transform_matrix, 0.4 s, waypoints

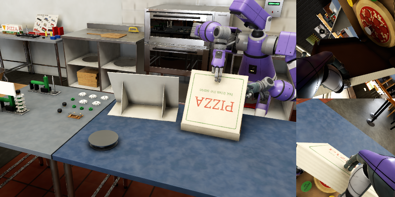R 552 -53 1113, -36 -10 -93, 89 24 -38, 75, tips 15 2 124, 24 92 125, 6 92 125, -10 40 66. L 549 100 1023, 97 25 1, -25 97 0, 0, tips 16 -41 124, 23 -53 125, 6 -53 125, -10 -43 56. Base. Camera 1884 415 1570, -75 -53 -41, -58 81 1
right matrix: -0.262 0.895 -0.362 0.552 0.965 0.242 -0.101 -0.053 -0.003 -0.376 -0.927 1.113; gripper: 0.075; thumb: 0.015 0.002 0.124; index: 0.024 0.092 0.125; middle: 0.006 0.092 0.125; ring: -0.010 0.040 0.066
left matrix: 0.006 -0.250 0.968 0.549 0.004 0.968 0.250 0.100 -1.000 0.002 0.007 1.023; gripper: 0.000; thumb: 0.016 -0.041 0.124; index: 0.023 -0.053 0.125; middle: 0.006 -0.053 0.125; ring: -0.010 -0.043 0.056
base: 0.000 0.000 0.000

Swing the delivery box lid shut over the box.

right matrix: -0.254 0.919 -0.303 0.526 0.967 0.243 -0.077 -0.060 0.003 -0.312 -0.950 1.088; thumb: 0.015 0.001 0.124
left matrix: 0.027 -0.258 0.966 0.527 0.005 0.966 0.258 0.093 -1.000 -0.002 0.027 1.002; thumb: 0.020 -0.057 0.117; index: 0.022 -0.048 0.123; middle: 0.005 -0.043 0.121
